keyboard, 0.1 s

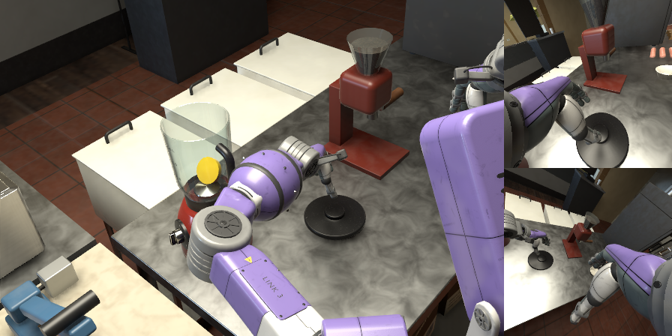R 315 568 786, 0 100 0, -2 0 100, 96, tips 15 -12 123, 21 106 124, 4 106 125, -13 107 122. L 105 843 989, 36 93 10, 6 9 -99, 66, tips 15 -7 125, 21 -87 126, 4 -87 125, -12 -88 122. Camera 977, -5 62 78, 100 9 0

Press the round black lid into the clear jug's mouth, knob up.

L> d4 f14 w1 e1
